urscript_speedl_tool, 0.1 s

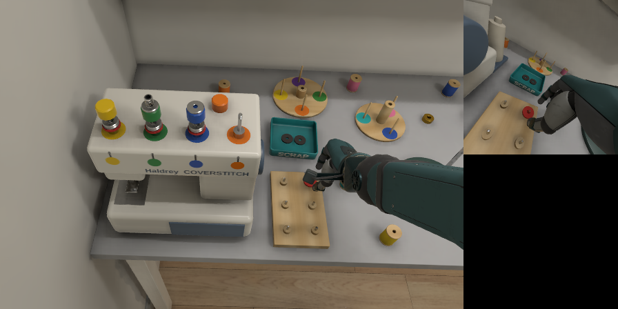R 204 631 393, -19 98 8, 24 -3 97, 22, tips 15 21 124, 15 73 125, 7 44 74. Base. Camera 687, 3 82 57, 100 -4 0

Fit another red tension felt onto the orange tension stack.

speedl(in_tool([0.017, 0.000, 0.052, 0.01, 0.00, -0.04]), a=5)
rq_move(195)
set_thumb([0.000, 0.000, 0.000])
set_index([0.000, 0.000, 0.000])
set_middle([0.000, 0.000, 0.000])
set_base([0.000, 0.000, 0.00])
